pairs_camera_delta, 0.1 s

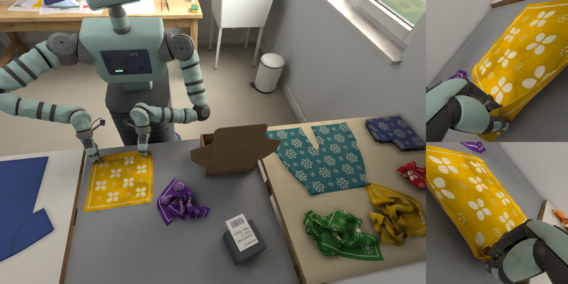R -525 75 1025, -6 59 81, 31 78 -54, 0, tips 13 36 102, 18 47 104, 4 48 104. L -321 58 1054, -6 59 80, -14 -80 58, 0, tips 12 -36 105, 19 -43 106, 3 -40 107. Base. Camera 1704, 6 -59 -80

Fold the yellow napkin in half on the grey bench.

R: position x=+0 y=+0 z=+0 thumb thumb_x=+3 thumb_y=+19 thumb_z=-10 index index_x=-1 index_y=-13 index_z=-6 middle middle_x=+0 middle_y=-6 middle_z=-3 | L: position x=+0 y=+0 z=+0 thumb thumb_x=+4 thumb_y=-30 thumb_z=-14 index index_x=-4 index_y=+20 index_z=-10 middle middle_x=+1 middle_y=+11 middle_z=-7 | base forward=+0 left=+0 turn_left=+0.0
